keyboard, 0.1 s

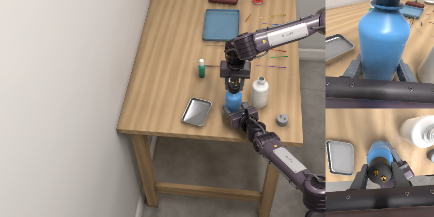R 169 1296 1129, 0 100 0, 99 0 -15, 44. L 168 1414 1131, -33 31 89, 94 0 35, 62. Camera 1450, -7 78 62, 100 8 0

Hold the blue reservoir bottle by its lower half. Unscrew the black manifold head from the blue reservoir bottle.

R> z13 L> x10
